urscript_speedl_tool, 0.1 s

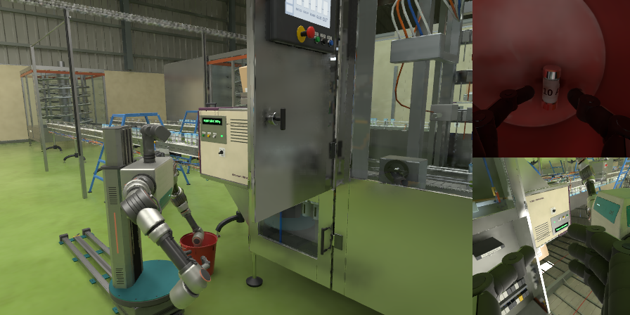R -173 616 1175, 4 -1 100, -100 -5 4, 36, tips 0 -27 145, 23 26 147, 0 26 147, -23 27 147. L -293 1202 2142, 1 100 1, 33 1 -94, 36, tips 0 27 145, 23 -94 136, 0 -26 146, -23 -98 133. Base. Camera 1248, 0 17 99, 100 2 0

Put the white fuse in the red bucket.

speedl(in_tool([0.000, 0.000, 0.000, 0.00, 0.00, 0.00]), a=5) # right
rq_move(182) # right
set_thumb([0.000, 0.000, 0.000]) # right
set_index([0.000, 0.000, 0.000]) # right
set_middle([0.000, 0.000, 0.000]) # right
set_ring([0.000, 0.000, 0.000]) # right
speedl(in_tool([0.002, -0.002, -0.210, 0.00, 0.00, 0.00]), a=5) # left
rq_move(179) # left
set_thumb([0.000, 0.000, 0.000]) # left
set_index([0.000, -0.022, -0.015]) # left
set_middle([0.000, 0.000, 0.000]) # left
set_ring([0.000, 0.000, 0.000]) # left
set_base([0.000, 0.000, 0.00])
